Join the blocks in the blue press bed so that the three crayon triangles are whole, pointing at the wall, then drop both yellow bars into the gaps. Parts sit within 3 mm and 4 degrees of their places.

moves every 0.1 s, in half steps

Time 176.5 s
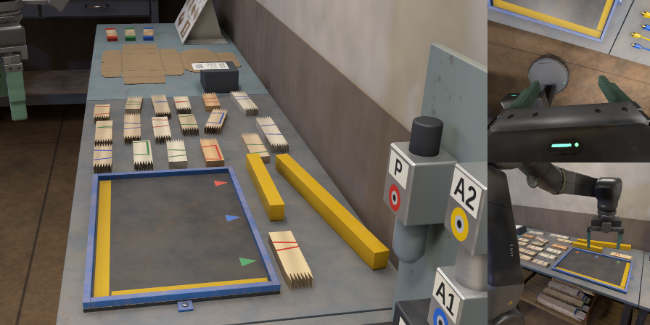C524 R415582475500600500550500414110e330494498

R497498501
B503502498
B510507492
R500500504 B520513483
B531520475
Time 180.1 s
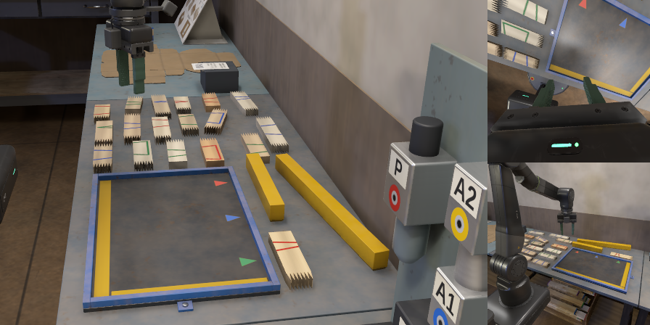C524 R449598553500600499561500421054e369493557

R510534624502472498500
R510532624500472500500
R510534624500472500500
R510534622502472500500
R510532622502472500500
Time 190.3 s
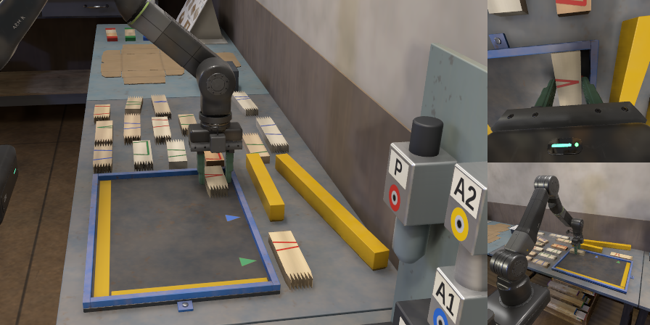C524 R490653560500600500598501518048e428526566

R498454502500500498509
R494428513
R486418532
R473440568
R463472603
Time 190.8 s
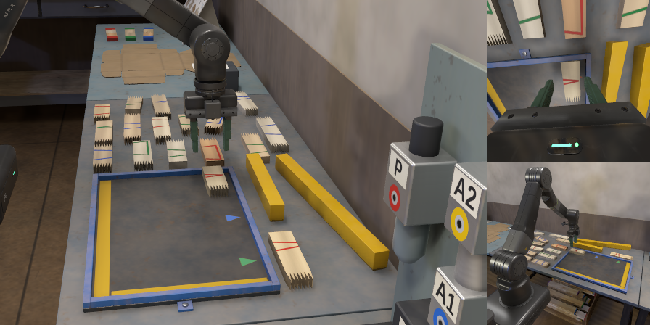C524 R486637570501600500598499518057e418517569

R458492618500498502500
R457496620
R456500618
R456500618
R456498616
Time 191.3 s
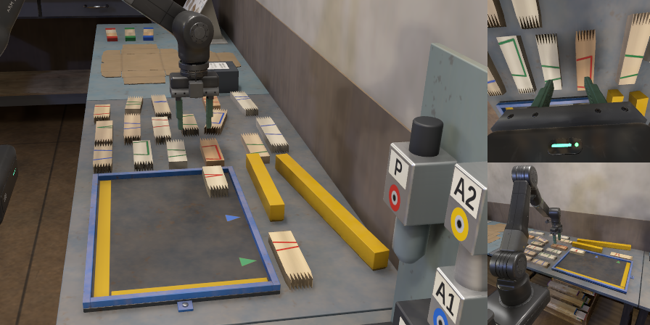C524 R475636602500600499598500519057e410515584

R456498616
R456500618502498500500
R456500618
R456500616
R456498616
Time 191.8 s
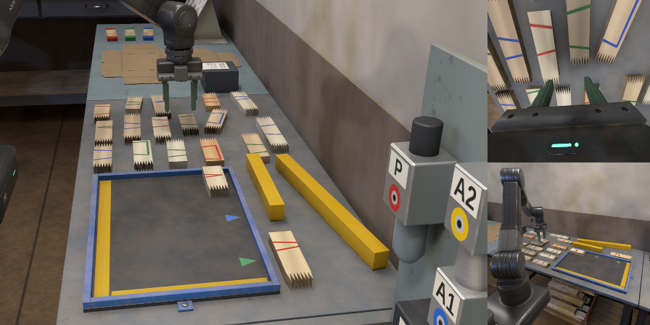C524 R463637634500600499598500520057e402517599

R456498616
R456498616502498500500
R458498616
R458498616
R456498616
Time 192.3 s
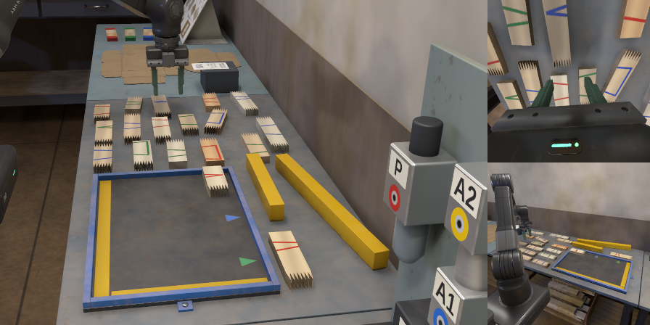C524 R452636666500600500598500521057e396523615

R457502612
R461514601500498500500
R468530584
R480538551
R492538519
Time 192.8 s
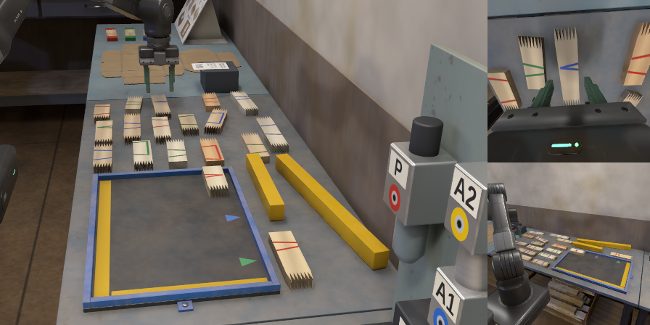C524 R444643688500600499598500522057e392534629

R498522502
hold
hold
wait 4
R499496496
hold
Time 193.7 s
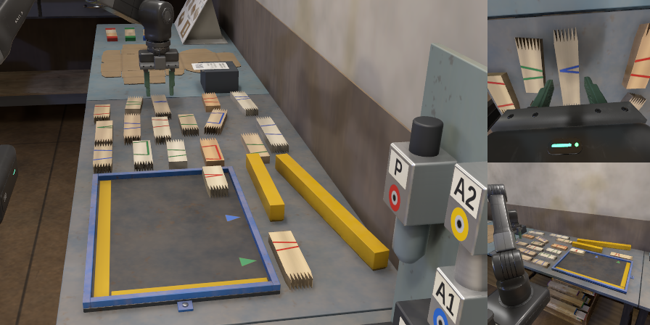C524 R444645688500600500598500522057e393536630

hold
hold
R500520498
R500540498
R500546498
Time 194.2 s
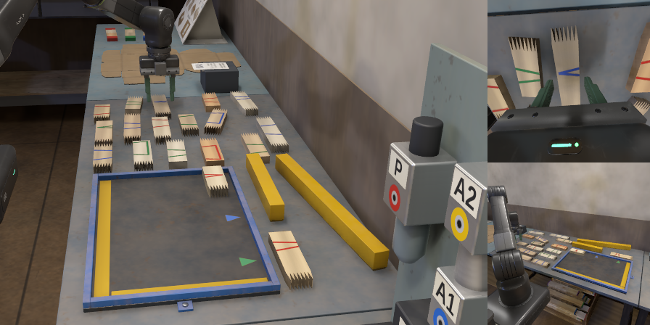C524 R444651688500600500598500522057e393538631

R498536498500500498460
R498520498502500498460
R496508497502500500460
R498500498500500500460
R498500498500502500490
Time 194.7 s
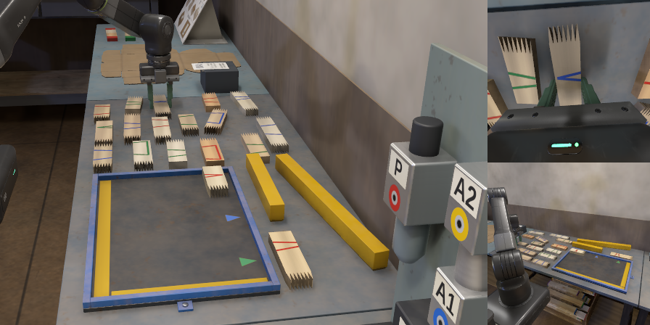C524 R444655688500600500598500522042e394541633

R498500498500502500490
R498500498500500500490
R498500498
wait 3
R498478498
R499454496
R502424490500504500500
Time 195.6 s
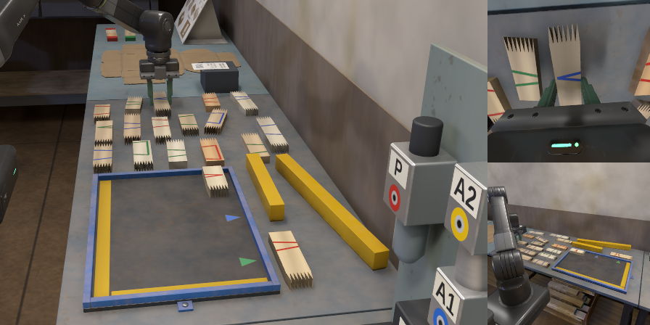C524 R444651688500600500598500521042e394538631

R507410475500512500500
R518430438500534500500
R529464400500554500500
R536488381500562500500
R537496377500564500500
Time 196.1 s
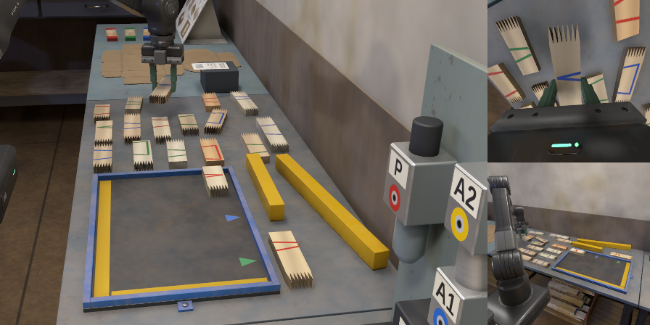C524 R450637669500600501599500486042e394524617

R537498377498566500500
R537496379498566500500
R535498378500566500500
R535498376500564500500
R537498377500564500500
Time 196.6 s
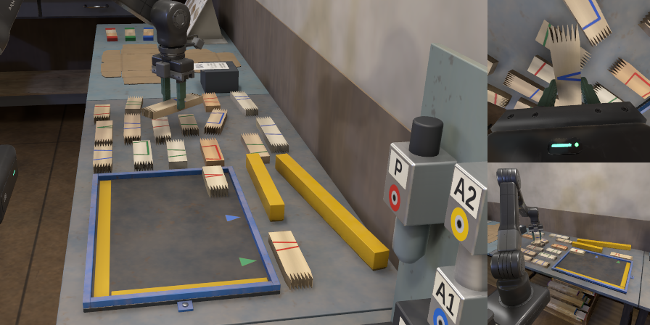C524 R461637636500600500573500431042e400517602

R537498379498566500500
R537498379498566500500
R537498379500564500500
R537498377500564500500
R537496379500564500500
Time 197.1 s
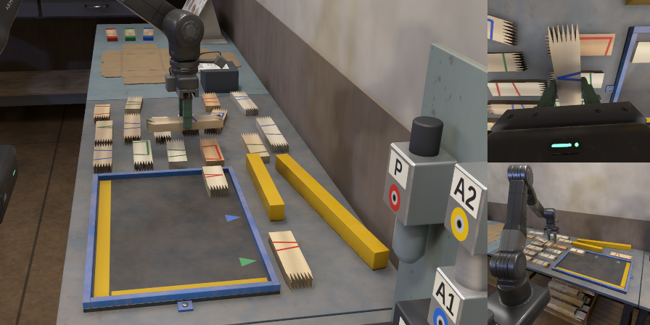C524 R471637604500600500520500402042e407514586

R535498378498564500500
R535498378498566500500
R537498379498566500500
R537498379500564500500
R537498379500564498500
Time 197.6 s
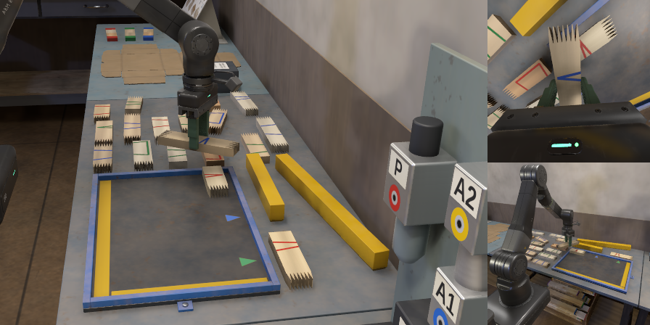C524 R480637574499600500465500406042e414514570

R536498381498566498500
R534498380498566500500
R534500380500564500500
R537498379500564500500
R536500383498562500500
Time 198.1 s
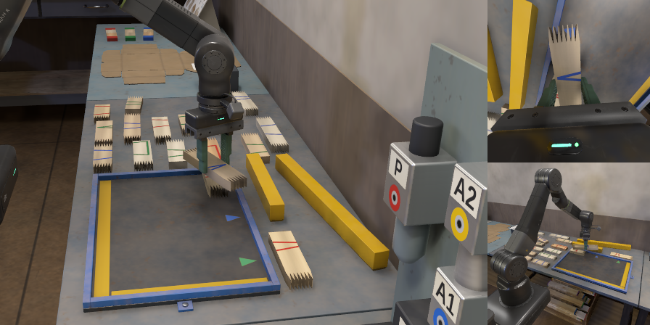C524 R491637539500600501414500449042e422519554

R531508396498556500500
R523520417498546500500
R514532448500528500500
R506536477500512498500
R501522496498504498500
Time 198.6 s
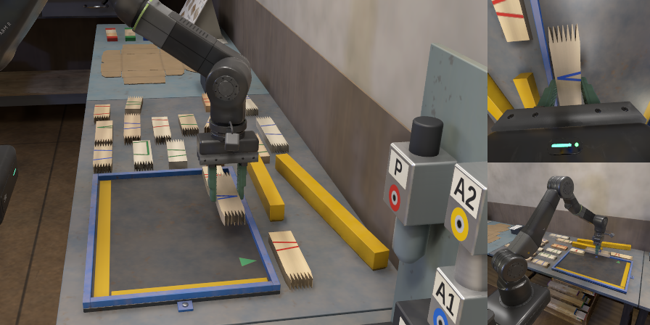C524 R497643520499600501402500481042e429527544

hold
R498498502
hold
hold
hold
R497498504
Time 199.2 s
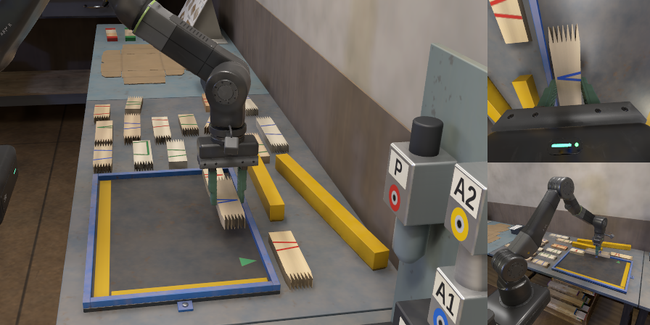C524 R498644519500600500402500482042e430527544

R497498506
hold
hold
hold
R498516502
R498534502
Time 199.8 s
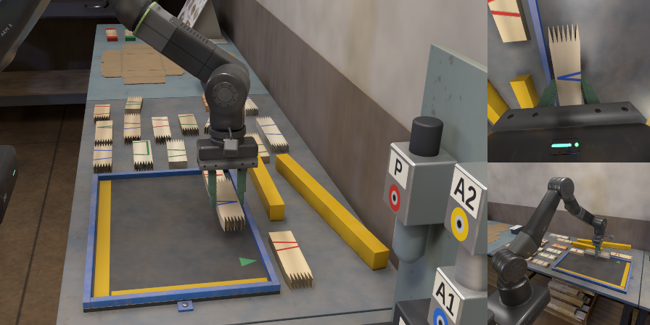C524 R497646520500600500402500482042e430528544

R497540506
R498532512
R494520521
R493506527
R493500529
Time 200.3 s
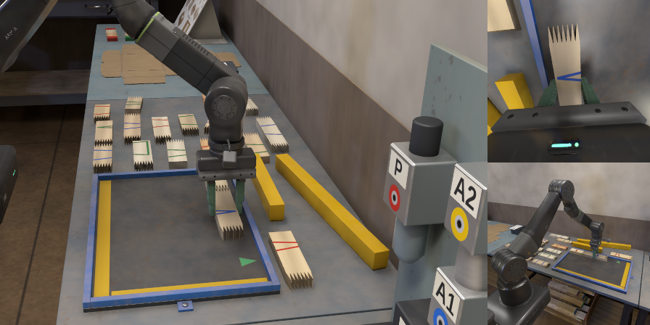C524 R497653524500600500402500482042e433531546

R493500525500500500510
R495500515500500500506
hold
hold
hold
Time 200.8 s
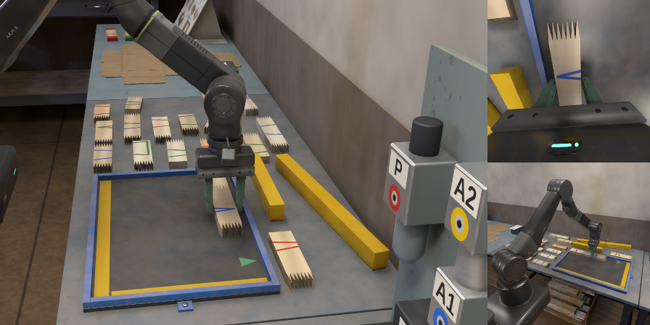C524 R496653527500600500402500482049e432530548

hold
hold
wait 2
R498478502
R497454504500500500509
R492430511
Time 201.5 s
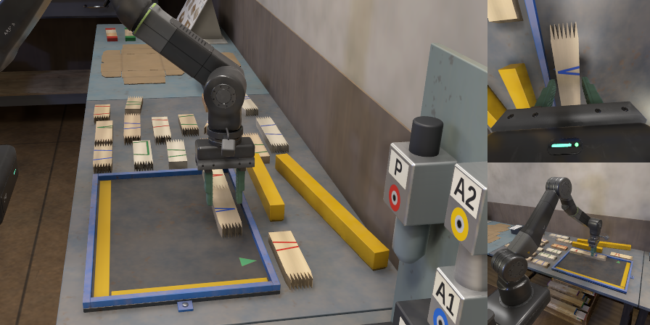C524 R496647527500600500402500482049e430528548

R482418523
R456438553
R434468581
R423490596
R423496598
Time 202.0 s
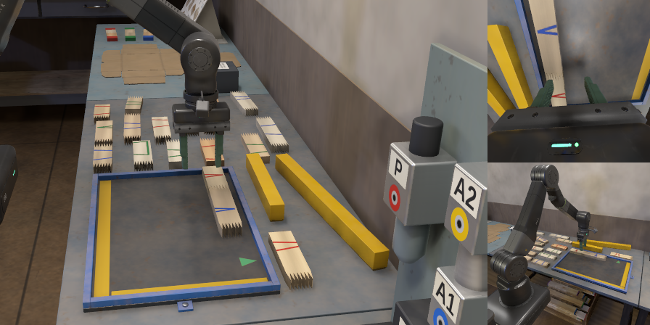C524 R482636545500600499402500482058e417515557

R421498595
R421498595
R421500595
R423500596
R423498596
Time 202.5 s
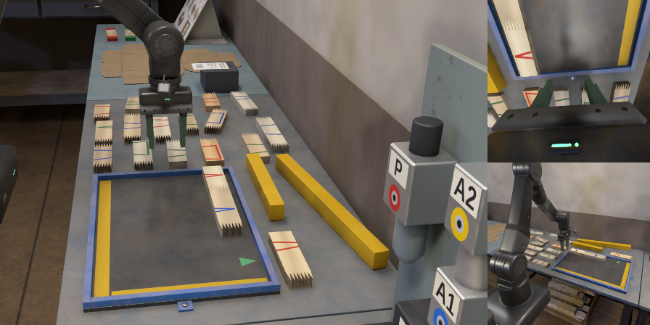C524 R461636571500600499402500482058e403507569

R423498596
R421500595
R421500595
R423498596
R423498596
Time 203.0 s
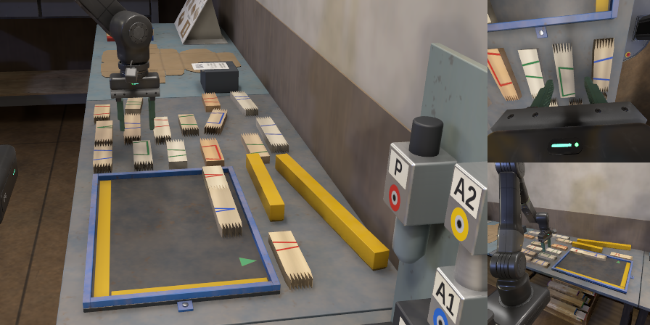C524 R440636597500600499402500482058e390503580

R423498596
R423500596
R423500596
R426502594
R434514583
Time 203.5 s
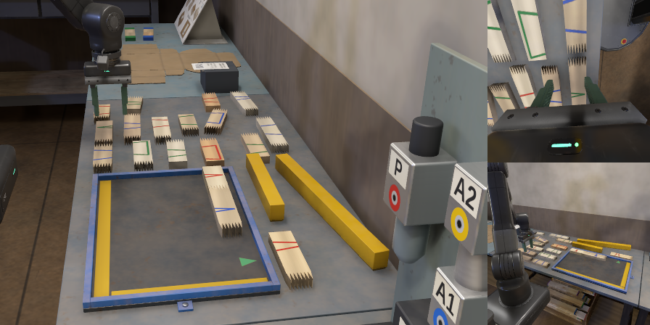C524 R420637623501600499402500482058e378502591

R445530567
R468540541
R489540518
R497524504
hold
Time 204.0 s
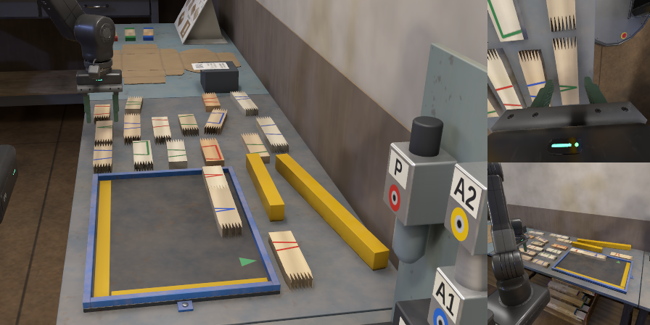C524 R414645630500600499402500482058e378506601

hold
hold
R500500498
hold
R501510496
R501530496
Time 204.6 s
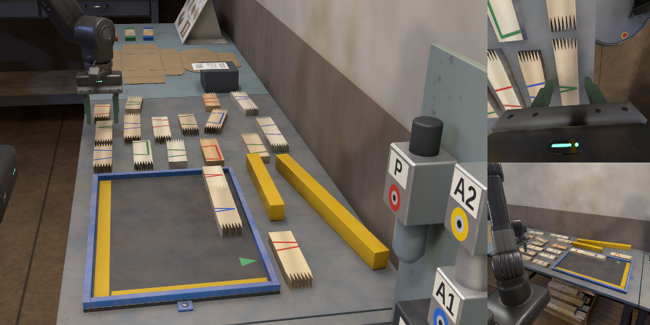C524 R414647630500600500402500482058e378507602

R501544496
R500542498
R500530498502500500460
R500514498502500500460
R498504498500500500460
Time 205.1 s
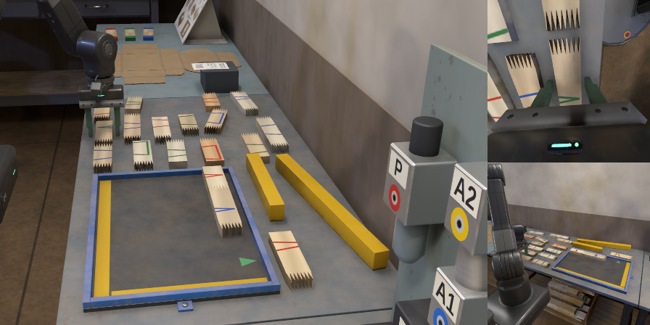C524 R414655630500600500402500482058e383512608

hold
R498498498500500500460
R500498498500500500490
R500498498500500500490
R498498498500500500490
R498498498
hold
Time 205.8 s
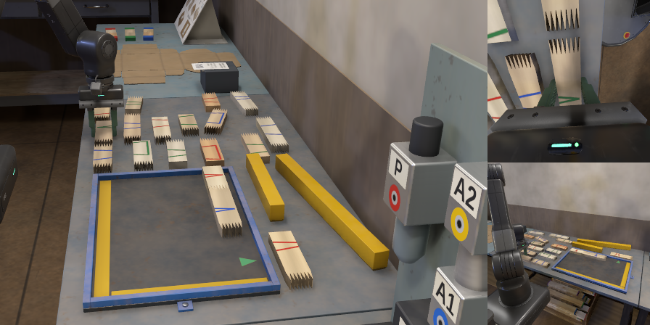C524 R414655630500600499402500482042e383512609

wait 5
R501500496
R501500494
hold
hold
hold
R498478498
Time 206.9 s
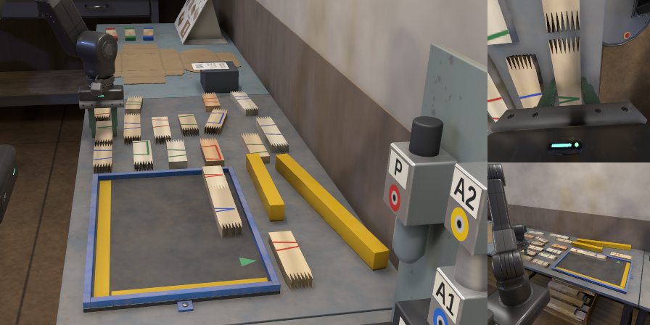C524 R415655630500600500402500482042e383512608

R498454498
R501428492500496498500
R510414479500490498500
R530434447500468500500
R553466412500448502500
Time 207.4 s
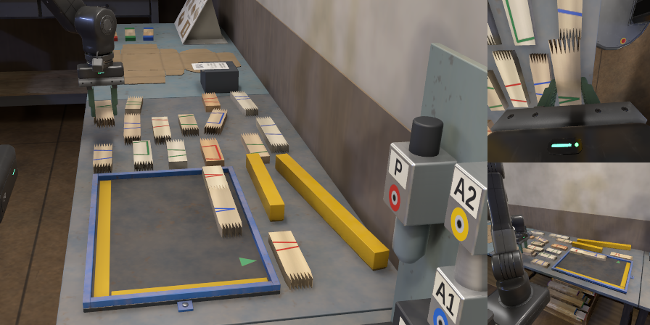C524 R417639624501600500404501471042e377503594

R564488396500438502500
R566496394500436500500
R565500392500434498500
R565500392498434498500
R565500392498434498500
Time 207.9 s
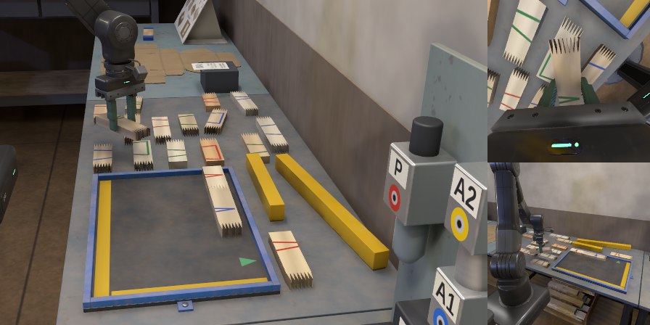C524 R435637597500600501437500422042e386501581

R565502392498434500500
R565502390498434500500
R565500392498434500500
R565500392498434498500
R565500392498434498500
